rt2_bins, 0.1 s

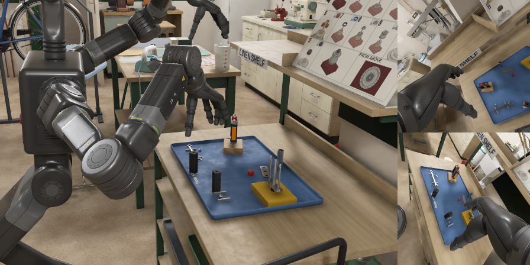R 379 -290 242, 0 0 -100, 76 65 0, 96, tips 15 -12 123, 21 106 124, 4 106 125, -13 107 122, -28 104 102. L 497 46 426, 0 0 -100, -100 0 0, 96, tips 15 12 123, 21 -106 124, 4 -106 125, -13 -107 122, -28 -104 102. Base. Camera 82 -1329 638, 25 90 -36, 96 -27 1

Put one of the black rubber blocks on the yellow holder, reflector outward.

0 128 128 128 128 128 128 35 128 128 128 126 128 128 129 106 114 128 106 121 130 109 132 128 128 128 128 128 128 0 128 128 128 128 128 128 128 128 128 128 128 128 128 128 128 128 128 128
